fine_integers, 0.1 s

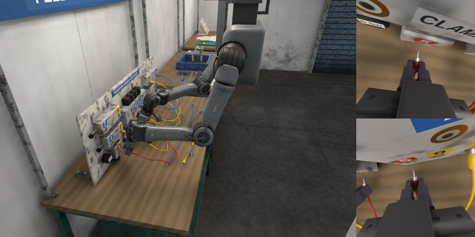R 540 133 107, 38 16 -91, 0 -98 -17, 14. L 539 302 79, 38 -16 -91, 0 -98 18, 14. Base. Camera 32 1247 871, 20 -85 -49, -97 -22 -2
53957,13265,10744,-29129,454,-5701,1442,53913,30169,7862,29135,518,5678,1387,0,0,0

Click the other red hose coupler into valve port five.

53961,13269,10757,-29128,457,-5699,0,53918,30166,7872,29134,520,5677,21,15,-8,-4
